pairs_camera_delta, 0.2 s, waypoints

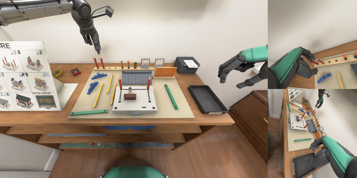R 330 -25 299, -1 67 74, -77 -48 43, 31, tips 15 24 124, 24 69 125, 6 70 125, -10 40 66, -21 39 60. L -202 -223 504, 0 68 73, 34 69 -64, 28, tips 15 -25 125, 24 -68 125, 6 -69 125, -10 -40 66, -21 -39 59. Base. Head 0 33. Camera 389, 0 -68 -73

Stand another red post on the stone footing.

R: position x=+0 y=+0 z=+0 grip=+1 thumb thumb_x=+0 thumb_y=+1 thumb_z=+0 index index_x=+0 index_y=+0 index_z=+0 middle middle_x=+0 middle_y=+0 middle_z=+0 ring ring_x=+0 ring_y=+0 ring_z=-1 little little_x=+0 little_y=+0 little_z=+0 | L: position x=-38 y=-3 z=+36 rotation rx=+0.0 ry=-4.8 rz=-5.1 thumb thumb_x=+0 thumb_y=+0 thumb_z=+0 index index_x=+0 index_y=+0 index_z=+0 middle middle_x=+0 middle_y=+0 middle_z=+0 ring ring_x=+0 ring_y=+0 ring_z=+0 little little_x=+0 little_y=+0 little_z=+0 | base forward=+0 left=+0 turn_left=+0.0 | head pan=-0.1 tilt=-0.1
